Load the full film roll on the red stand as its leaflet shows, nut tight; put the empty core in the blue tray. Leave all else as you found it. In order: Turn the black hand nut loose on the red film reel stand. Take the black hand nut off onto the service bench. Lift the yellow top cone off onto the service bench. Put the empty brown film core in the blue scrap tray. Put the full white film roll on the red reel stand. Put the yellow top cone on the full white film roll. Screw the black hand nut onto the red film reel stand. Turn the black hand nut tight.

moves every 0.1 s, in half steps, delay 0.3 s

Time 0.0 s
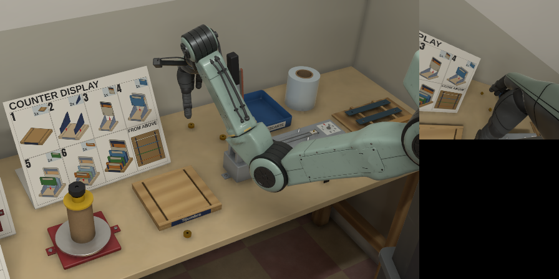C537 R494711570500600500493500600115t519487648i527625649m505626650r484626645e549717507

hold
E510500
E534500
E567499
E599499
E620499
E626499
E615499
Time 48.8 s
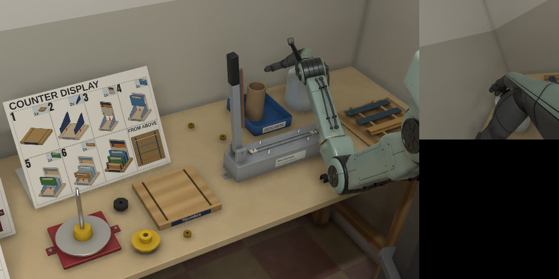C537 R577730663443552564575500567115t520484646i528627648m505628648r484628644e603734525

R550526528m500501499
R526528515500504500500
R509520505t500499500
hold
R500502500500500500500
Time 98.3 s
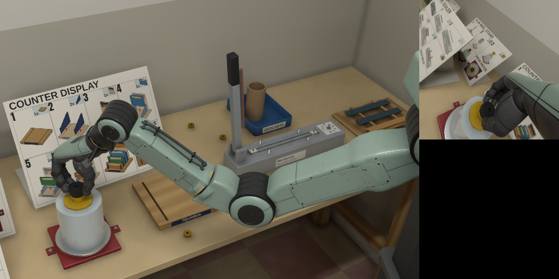C537 R431731500499600500418500557030t514531648i532579650m508581650r486552567e534714474

R499498496502544499500
R496498495502544499500t516529491m499490496
R496498495500542500500t518529491i496484495
R497498497500540500500
R497498497500538500500t522530491
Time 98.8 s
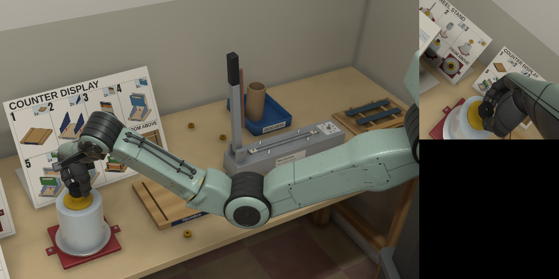C537 R432731501500600500450499586028t511531647i532578650m508578649r486552567e529709469

R496498495500534500500
R496498495499528498500t524530490i496484495
R496498495499518498500
hold
Ri495482494
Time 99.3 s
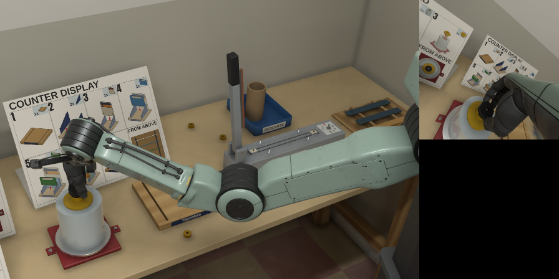C537 R432731500500600500478499598027t510532647i532579650m507577648r486552567e525700466

hold
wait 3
R493496495t513515497i497491497m500496498
Rt499500500i500499500m500499500
Rt500499500i500501500m500501500
hold
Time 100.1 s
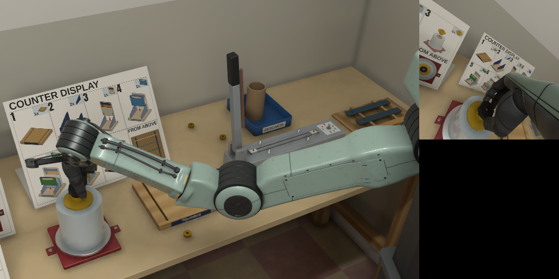C537 R432731500500600501480499598027t510532647i532579650m507577648r486552567e524699466

Rt503500500i500501500m500501500
R496494495t503500500i500501500m500501500
R497476497t504496500i500505500m500504500r500500501
R499454496t508492501i499508500m501510500r500498505
R505436496498500504500t511489501i499510500m502515500r500499506
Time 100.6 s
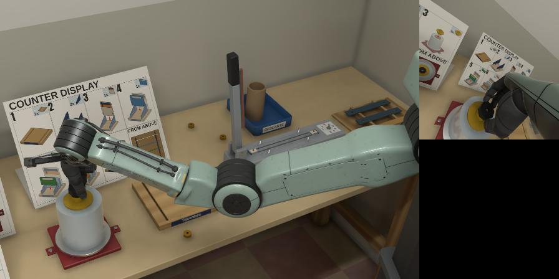C537 R431730500500600500482500598032t508529647i532582650m507580649r486552567e524698466

R510434497498500507500t507490501i499510500m501514501r500499506
R520454496499502514500t503491501i499510500m501511501r500499506
R529474494497502521500t500491501i500511500m500509501r500499505
R535488492495502525500t500490500i500511500m500510500r500498505
R539490493495504528500t501489500i500511500m500511500r500499503
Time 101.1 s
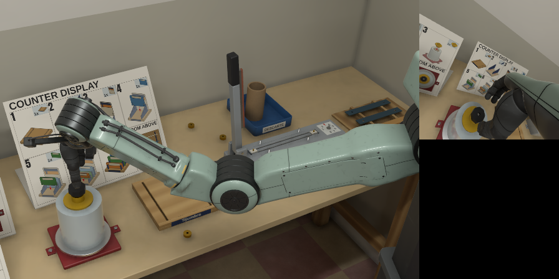C537 R433716499493600500483499599061t519516648i531595650m508597650r486550575e523698466

R543492492495504528500t501489500i500511500m500511500
R549490490494504531500t500492500
R553486489494504534500
R556484489494502534500t500498500
R559484490494502534500
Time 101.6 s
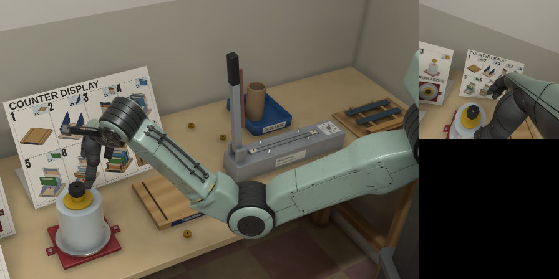C537 R443712497466594496486499599093t519500649i531612650m508613650r486548580e535717466

R558486491494504534500
R556488489496504532500
R552490490497502531500
R548490491496502529500
R538492492497500524500
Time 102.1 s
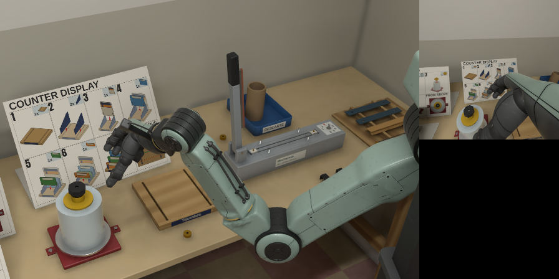C537 R458707494437578494490500599096t519498649i531613650m508613650r486548580e551734465

R526494494497500515500
R513496497
R504500499500500503500
hold
hold
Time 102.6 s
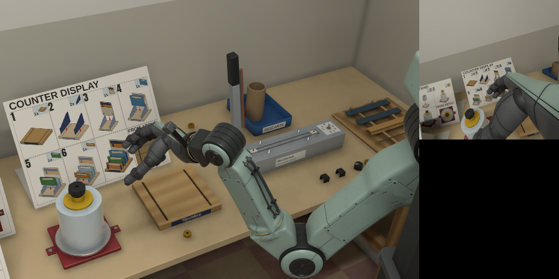C537 R466704493424565493491500600096t519498649i531613650m508613650r486548580e563742464

hold
hold
hold
hold
hold
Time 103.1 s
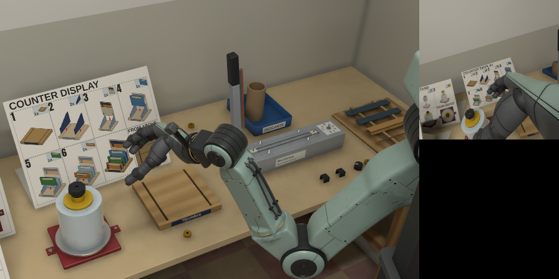C537 R466704493423564493491500600096t519498649i531613650m508613650r486548580e563743464

hold
hold
hold
hold
hold
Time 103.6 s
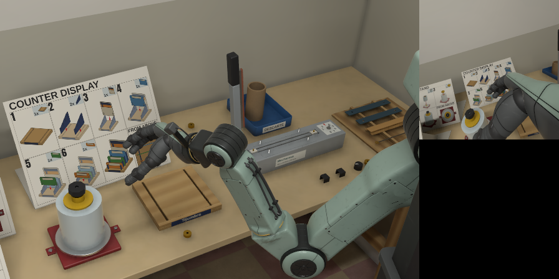C537 R466704493424564493491500600096t519498649i531613650m508613650r486548580e563743464

done
